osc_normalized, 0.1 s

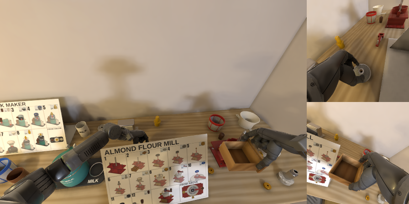R 383 -250 283, -6 24 -97, 97 26 0, 54, tips 15 0 125, 15 93 126, 6 45 63, -10 42 56, -22 41 51. L 452 170 43, -17 -38 -91, -91 41 0, 22, tips 16 -21 124, 15 -72 125, 6 -44 75, -10 -40 66, -21 -39 60. Base. Camera 79 20 691, 75 19 -63, 24 -97 0

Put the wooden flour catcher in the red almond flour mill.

[0.000, 0.000, 0.000, 0.000, 0.000, 0.000, 0.19, 0.000, 0.000, 0.000, 0.000, 0.000, 0.000, 0.000, 0.000, 0.000, 0.000, 0.000, 0.000, 0.000, 0.000, 0.000, 0.001, -0.002, -0.041, 0.000, 0.000, 0.000, 0.55, 0.000, 0.000, 0.000, 0.000, 0.000, 0.000, 0.000, 0.000, 0.000, 0.000, 0.000, 0.000, 0.000, 0.000, 0.000, 0.000, 0.000, 0.000]
